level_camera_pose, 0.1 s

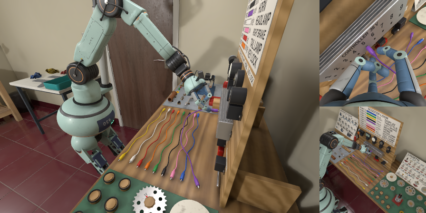R 197 294 517, 51 62 -60, -79 61 -4, 29, tips 0 28 103, 17 10 146, -17 9 147. Base. Camera 1305, -2 48 88, 100 4 0
R549573379551562440421561496029t500500500i500500500m500500500 B500500500

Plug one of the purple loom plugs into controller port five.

R549574379551562440421561496029i499500500m500501499
